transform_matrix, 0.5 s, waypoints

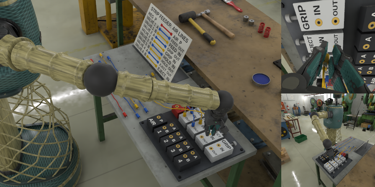R 903 -516 859, 0 24 -97, -100 7 1, 14. Base. Camera 432 -1489 2052, 12 72 -69, 99 -16 0
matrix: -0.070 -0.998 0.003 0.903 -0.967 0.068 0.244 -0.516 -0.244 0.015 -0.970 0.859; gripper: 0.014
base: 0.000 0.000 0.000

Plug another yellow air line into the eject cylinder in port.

matrix: -0.085 -0.996 0.016 0.916 -0.957 0.086 0.277 -0.512 -0.277 0.008 -0.961 0.841; gripper: 0.000
